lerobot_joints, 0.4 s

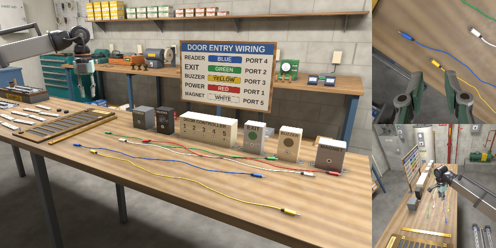R joints -57 103 146 146 0 -103 -76, 451 613 1094, 0 0 -100, 74 67 0, 26. Torso joints 665. Base. Camera 1335 -98 1345, -48 81 -35, 86 50 -1
{"j1.pos": -56.9, "j2.pos": 102.8, "j3.pos": 146.0, "j4.pos": 146.0, "j5.pos": -0.2, "j6.pos": -102.9, "j7.pos": -75.6, "grip.pos": 28, "t1.pos": 664.6, "forward.pos": 0.0, "left.pos": 0.0, "turn_left.pos": 0.0}

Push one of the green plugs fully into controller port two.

{"j1.pos": -56.9, "j2.pos": 102.8, "j3.pos": 146.2, "j4.pos": 146.2, "j5.pos": -0.2, "j6.pos": -102.9, "j7.pos": -75.5, "grip.pos": 28, "t1.pos": 664.6, "forward.pos": 13.1, "left.pos": 0.0, "turn_left.pos": 1.1}
